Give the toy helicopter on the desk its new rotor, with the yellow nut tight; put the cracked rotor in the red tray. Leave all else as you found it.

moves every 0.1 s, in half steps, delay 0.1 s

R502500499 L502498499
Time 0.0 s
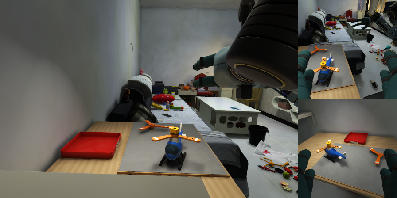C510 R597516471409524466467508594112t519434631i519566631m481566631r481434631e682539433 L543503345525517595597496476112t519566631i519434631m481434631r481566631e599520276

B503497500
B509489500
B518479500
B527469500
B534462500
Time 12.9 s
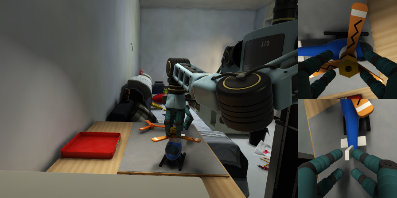C510 R540565446504579439410530532014t519485631i519515631m481514631r481485631e602529520 L526555409500600500466500406048t519534630i519470630m481472631r481533630e548514337

L501494496502620499500r500496501
L501494496502638499500r500496501
L503494495502646499500t500499500r500497500
L503496497501648502500
L502496499501650502500r500499500
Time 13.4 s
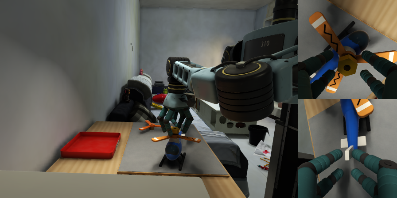C510 R540565446504579439410530532014t519485631i519515631m481514631r481485631e602529520 L526555408500600500407500463044t518530631i519470631m481471631r481530631e546509335

L504498501500650500500
L504498501500650500500
L506498500500650500500
L508498500500650500500
L510498497500650500500
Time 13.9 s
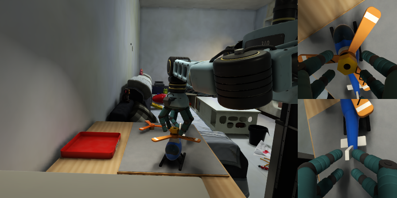C510 R540565446504579439410530532014t519485631i519515631m481514631r481485631e602529520 L526554409500600500420500561043t518530631i519470631m481471631r481530631e544504334

L511498497500652500500
L510500493502652499500
L509500489502650499500
L506500486500650500500
L504498484500650500500
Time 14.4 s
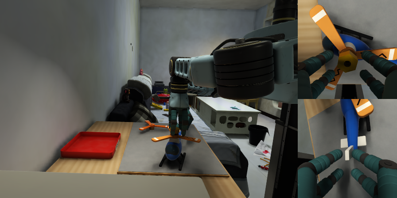C510 R540565446504579439410530532014t519485631i519515631m481514631r481485631e602529520 L528554408500600500512500599043t518530631i519470631m481471631r481530631e544500333

L499498484500650500500
L497498482500650500500
L491498484500650500500
L487498485500650500500
L484500488500650500500
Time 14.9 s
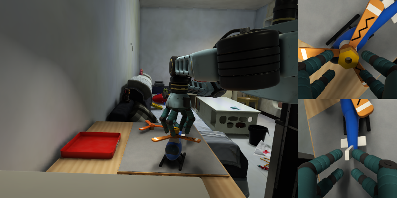C510 R540565446504579439410530532014t519485631i519515631m481514631r481485631e602529520 L527554405500600500591500541043t518530631i519470631m481471631r481530631e544496330

L481500491500650500500
L480500497500652500500
L482500503500644500500
L487498504500606500500
hold
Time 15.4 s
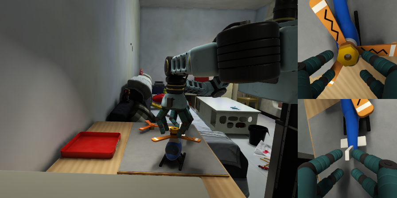C510 R540565446504579439410530532014t519485631i519515631m481514631r481485631e602529520 L523555404500600500583500444043t518530631i519470631m481471631r481530631e543493330

L498498501
L500500500500508500500
L502500499
hold
Lt500494500i500505500m500505500r500494500
L503498497500496500500t500488500i500512500m500511500r500488500
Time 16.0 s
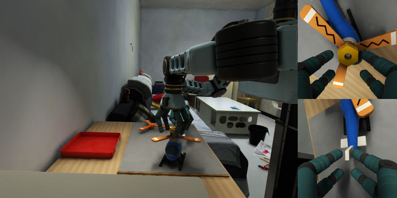C510 R540565446504579439410530532014t519485631i519515631m481514631r481485631e602529520 L523554405500600500572500431043t518530631i519470631m481471631r481530631e543493331

L505498494500494500500t500488500m500511500r500488500
Lt500498499i500504499m500504499r500496499
Lt500496498i500508498m500506498r500494498
Lt500492496i500516494m500512495r500488495
Lt500489496i500519493m500515494r500485494
